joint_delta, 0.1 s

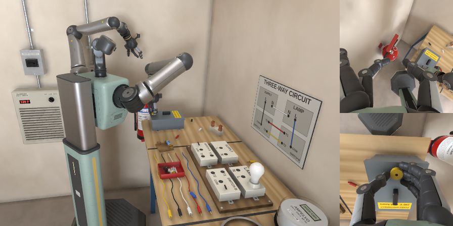R joints 125 24 -109 126 -68 22 134, 401 -76 104, 1 0 -100, 53 84 1, 28, tips 0 -23 146, 23 15 145, 0 23 147, -23 15 146. L joints 166 35 -117 106 -75 35 -118, 503 168 448, 54 -10 -84, -16 -99 1, 27, tips 0 24 145, 23 -102 129, 0 -22 146, -23 -103 129. Torso joints 681. Base. Camera -702 -1111 721, 72 58 -38, 64 -77 2

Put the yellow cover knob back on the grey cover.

R512497486494514513195509t500494500i500508501m500506500r500509501 L500500500499500500499501t500500500i500500500m500500500r500501500 B500500500
